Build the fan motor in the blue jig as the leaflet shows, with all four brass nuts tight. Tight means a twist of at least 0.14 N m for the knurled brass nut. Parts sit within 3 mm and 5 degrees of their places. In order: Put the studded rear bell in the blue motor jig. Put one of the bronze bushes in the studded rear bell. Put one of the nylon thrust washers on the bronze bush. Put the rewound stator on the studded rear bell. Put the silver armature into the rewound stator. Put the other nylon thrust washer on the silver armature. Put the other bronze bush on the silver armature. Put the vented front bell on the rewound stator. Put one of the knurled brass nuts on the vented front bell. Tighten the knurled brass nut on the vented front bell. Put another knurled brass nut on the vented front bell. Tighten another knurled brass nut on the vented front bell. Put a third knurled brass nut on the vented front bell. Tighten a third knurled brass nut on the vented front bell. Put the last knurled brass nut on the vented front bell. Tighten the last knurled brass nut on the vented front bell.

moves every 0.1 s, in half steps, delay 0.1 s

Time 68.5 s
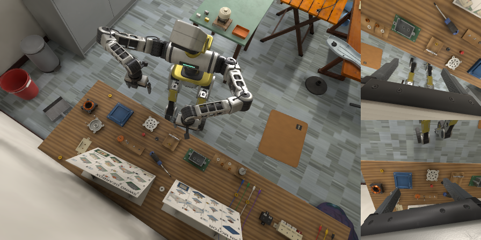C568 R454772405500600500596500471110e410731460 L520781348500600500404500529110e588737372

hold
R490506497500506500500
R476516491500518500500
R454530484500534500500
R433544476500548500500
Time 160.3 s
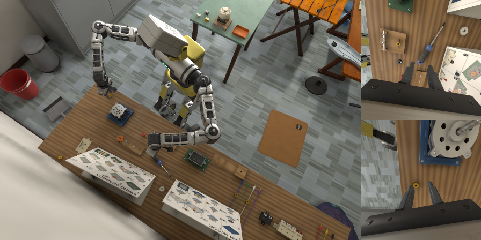C568 R393828426500600499475500403035e391754494 L480810325500600500448500415033e551762336

R480534534503490501500
R491518516
hold
R499500498
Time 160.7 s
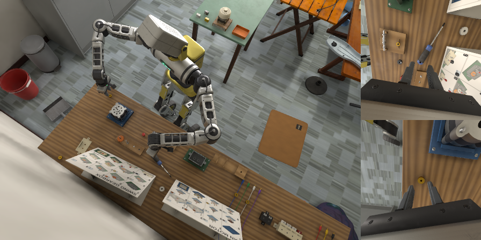C568 R390834432500600500481500402035e391758501 L480810325500600500448500415033e551762336

hold
R500504500
R500520500
R498540501e498506494
R498548501
R498544501
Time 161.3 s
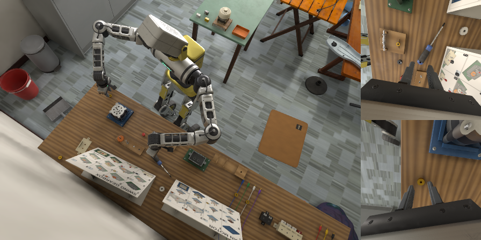C568 R389839432500600500481500402035e391759500 L480810325500600500448500415033e551762336

R500536500
R500526500
R500514500
R500504500
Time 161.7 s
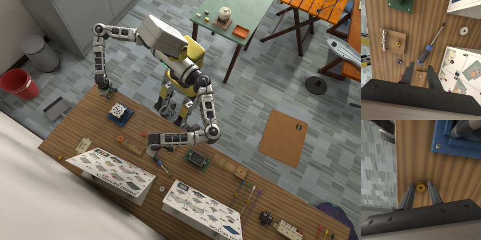C568 R389846432500600501481501402035e391762498 L480810325500600500448500415033e551762336

hold
R500498500497500499465
hold
R500500500500500500500
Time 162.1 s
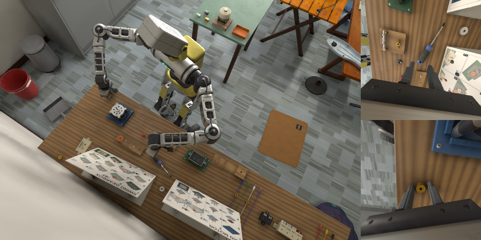C568 R389847432500600500481500402028e391762498 L480810325500600500448500415033e551762336

hold
hold
hold
R500480500
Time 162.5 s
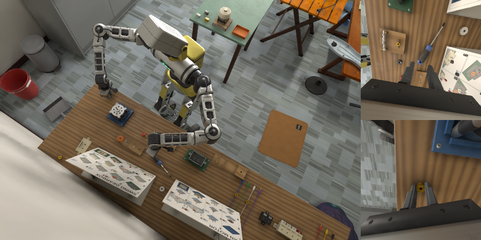C568 R389847432500600500481500402021e391762498 L480810325500600500448500415033e551762336

R499454498500498500500
R501428491500492500500
R504412482500482500500
R509414463500464500500
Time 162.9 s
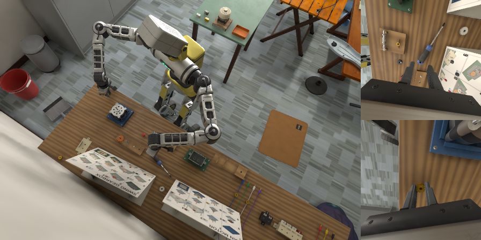C568 R389836431500600500485500401021e391757500 L480810325500600500448500415033e551762336

R512428447502448499500e500466458
R514454436502436499500e500474439
R517474431500432500500e501486434
R517484431500430500500
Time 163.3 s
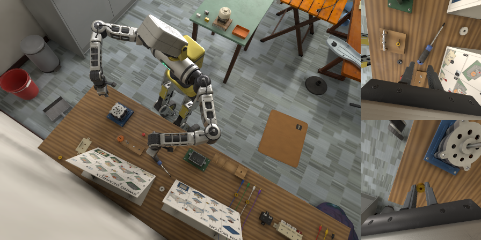C568 R392822420500600500525500403021e391752488 L480810325500600500448500415033e551762336

R517486431498430501500
R517488431498430501500
R517492431500430500500
R515500433500434500500
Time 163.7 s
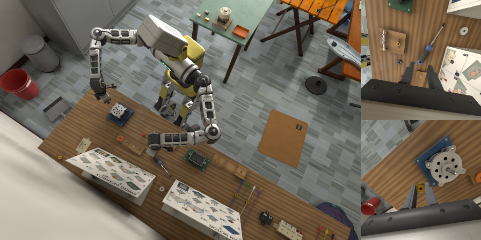C568 R395820407500600500565500424021e392752478 L480810325500600500448500415033e551762336

R513510440498440501500
R510512456498454501500
R507512472500470500500
R503506484500484500500
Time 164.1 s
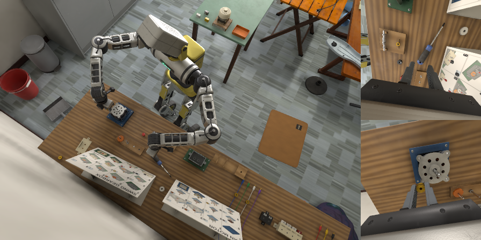C568 R399821394500600500592500460021e396755464 L480810325500600500448500415033e551762336

hold
R500500500
hold
hold
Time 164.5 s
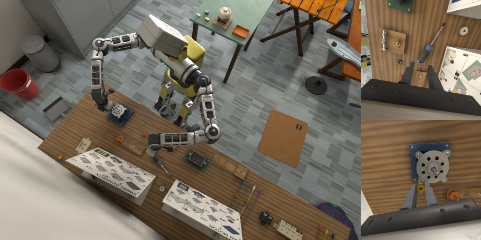C568 R399822393500600500593500464021e396756464 L480810325500600500448500415033e551762336

hold
R501506504
R503512508
R503516508e498500507
R502514506e499496504
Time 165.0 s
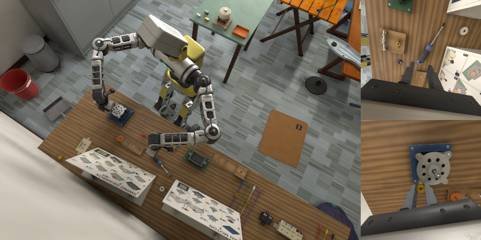C568 R399824394500600500593500464021e395756464 L480810325500600500448500415033e551762336

R501512502e499500504
R500510500
hold
R500504500500508500500
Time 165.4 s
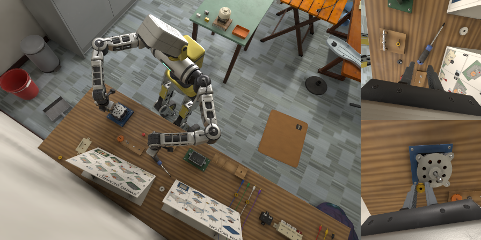C568 R399826394500600500593500464021e395756464 L480810325500600500448500415033e551762336

R500504500500548500500
R500504500500590500500
R500504500500612500500
R500504500500616500500
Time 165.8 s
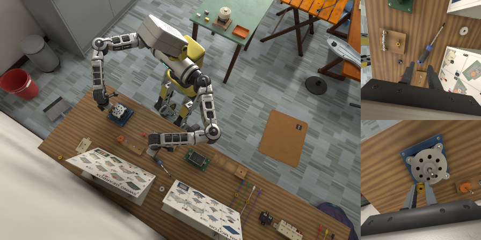C568 R399826394500600500569500428021e395756464 L480810325500600500448500415033e551762336

R500504500500618500500e503488497
R500504500500618500500
R500504500500618500500
R500504500500616500500
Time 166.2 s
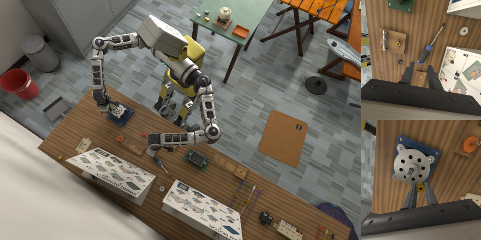C568 R399826394500600500491500400021e396754464 L480810325500600500448500415033e551762336

R500504500500616500500
R500504500500618500500e504486494
R499504498502618499500
R499504498502618499500
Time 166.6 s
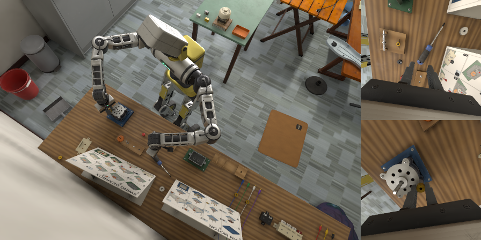C568 R399826394500600500413500450021e397751463 L480810325500600500448500415033e551762336

R499504498500618500500
R499504498500618500500
R499504498500618500500e506484494
R499504498500618500500
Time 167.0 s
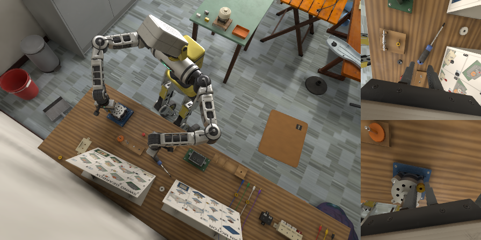C568 R399826394500600500406500533021e397749463 L480810325500600500448500415033e551762336

R499504498500618500500
R499504498500618500500
R499504498500616500500
R500504500500616500500
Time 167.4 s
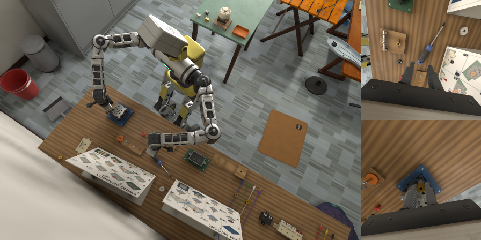C568 R399826394500600500453500589021e398747462 L480810325500600500448500415033e551762336

R500504500500618500500e509480490
R500504500502618499500e504492494
R500504500500618500500
R500504500500618500500
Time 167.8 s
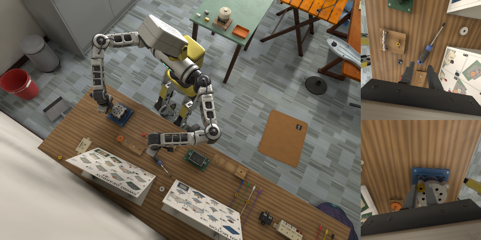C568 R399826394500600500536500593021e400744461 L480810325500600500448500415033e551762336

R500504500502616499500
R500504500500608500500
R500504500500570500500
hold
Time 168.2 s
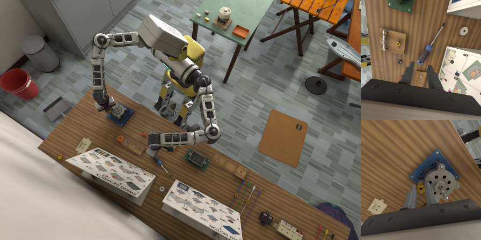C568 R399826394500600500592500539021e401741460 L480810325500600500448500415033e551762336

hold
R500504500500500500500
hold
R500504500500500500510
R500504500500500500507
hold
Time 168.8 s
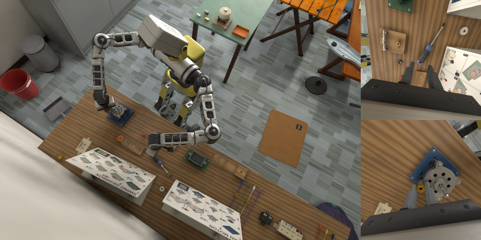C568 R399826394500600500594500534022e401741460 L480810325500600500448500415033e551762336

hold
R500498500500492500500
R500498500500450500500
R498500501500406500500
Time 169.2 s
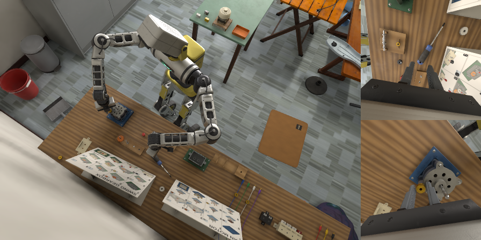C568 R399826394500600500592500540028e401741460 L480810325500600500448500415033e551762336

R500502500500384500500
R500500500500378500500
R500500500500378500500
R498500501500378500500
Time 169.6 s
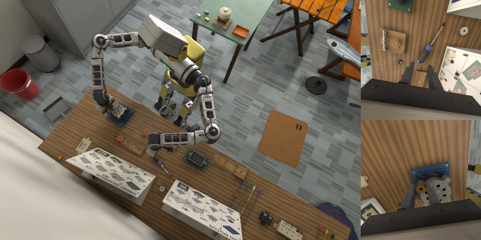C568 R399826394500600500541500591028e399745461 L480810325500600500448500415033e551762336

R500500500500378500500
R500500500500378500500
R500500500500380500500e497510503
R500500500500380500500
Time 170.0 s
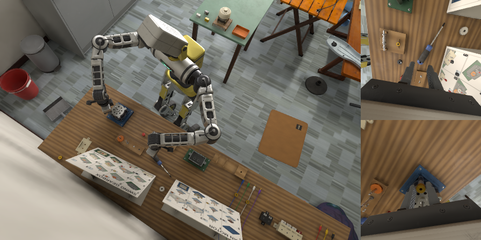C568 R399826394500600500454500589028e397749463 L480810325500600500448500415033e551762336

R501498497500378500500
R500500500500378500500
R500500500500378500500
R500500500500378500500e497510503
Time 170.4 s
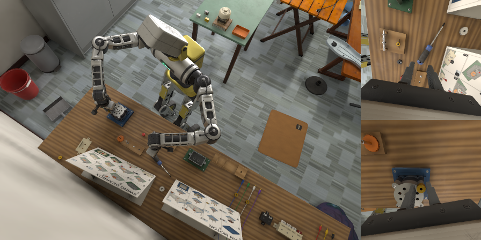C568 R399826394500600500402500520028e397751463 L480810325500600500448500415033e551762336

R500500500500378500500
R500500500500380500500
R500500500499380498500e498506505
R500500500500378500500
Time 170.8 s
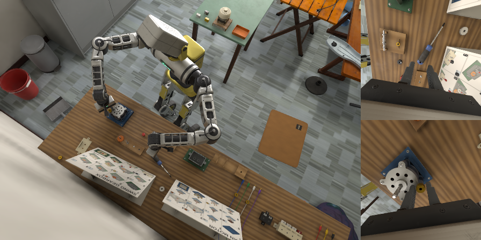C568 R399826394500600500423500436028e396754464 L480810325500600500448500415033e551762336

R500500500500378500500
R500500500500378500500
R500500500500378500500
R500500500500378500500e499506498
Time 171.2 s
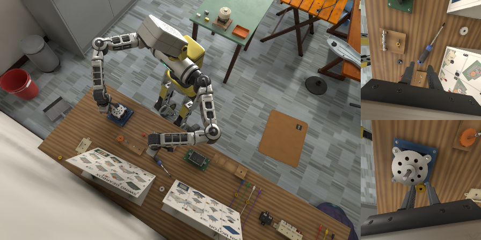C568 R399826394500600500502500400028e395756465 L480810325500600500448500415033e551762336

R500500500500380500500
R499500498500380500500
R500500500500378500500
R500500500500386500472
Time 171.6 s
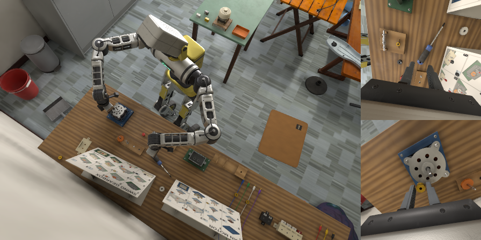C568 R399826394500600500579500438028e395757465 L480810325500600500448500415033e551762336

R500500500500428500500
Re501494497
R500500500500496500500
R500500500500508500500
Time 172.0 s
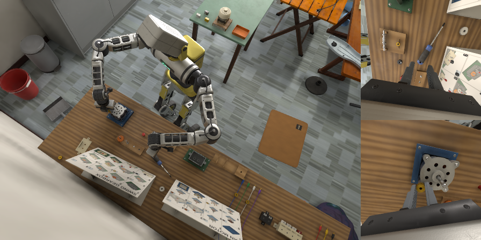C568 R399826394500600500599500488021e395758465 L480810325500600500448500415033e551762336

R500500500500550500500
R500500500500594500500
R500500500500616500500
R500500500500622500500
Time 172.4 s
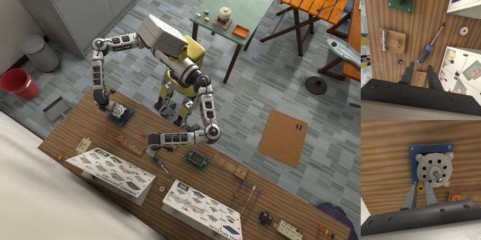C568 R399826394500600500589500455021e395757465 L480810325500600500448500415033e551762336

R500500500500622500500e502490495
R500500500500622500500
R502500499500622500500
R502500499500620500500
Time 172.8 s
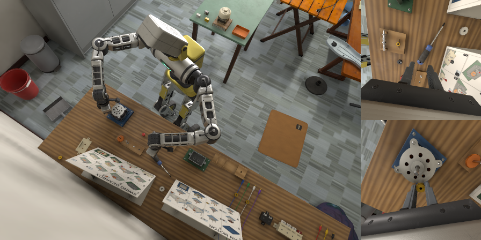C568 R399826394500600500521500402021e395756465 L480810325500600500448500415033e551762336

R502500499500620500500e503488497
R502500499500622500500
R501500497500622500500
R501500497499622498500e503488497
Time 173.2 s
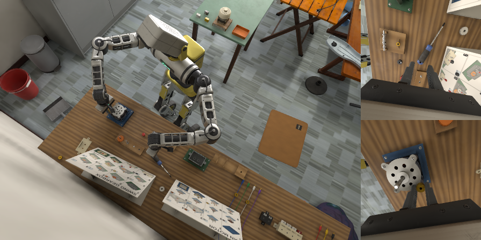C568 R399826394500600500437500423021e396754464 L480810325500600500448500415033e551762336

R501500497499622498500
R499500498500622500500
R499500498500622500500
R499500498500622500500
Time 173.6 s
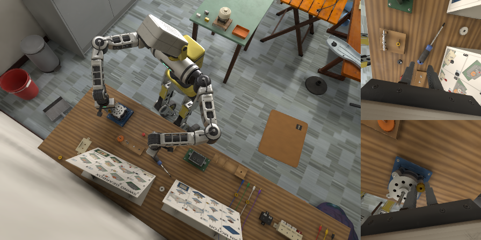C568 R399826394500600500401500512021e397751463 L480810325500600500448500415033e551762336

R499500498500620500500e505484496
R499500498500620500500
R497500499501622502500
R497500499501622502500
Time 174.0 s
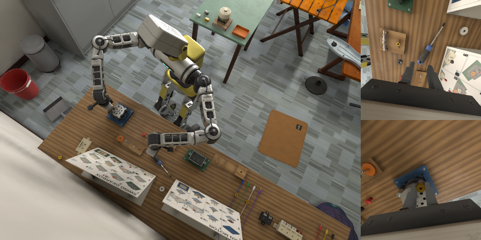C568 R400826394501600500438500578021e397749463 L480810325500600500448500415033e551762336

R497500499500622500500e508482493
R497500499500622500500
R498500501501622502500
R498500501501622502500
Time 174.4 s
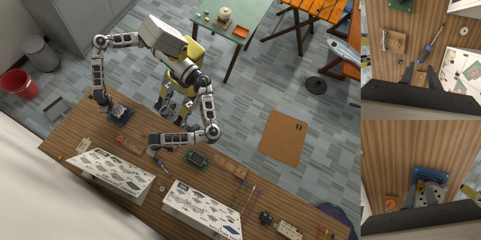C568 R400826394501600500522500598021e399746462 L480810325500600500448500415033e551762336

R498500501500622500500
R498500501500614500500
R498500501500572500500
hold
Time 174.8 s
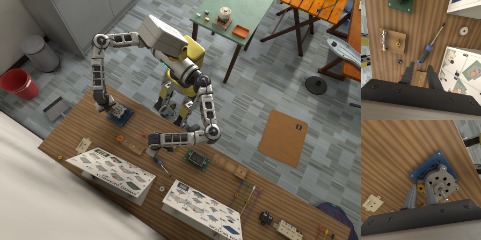C568 R399826394500600500589500546021e400742460 L480810325500600500448500415033e551762336

R499500503500504500500
hold
hold
R498500501502500499510 L500500500
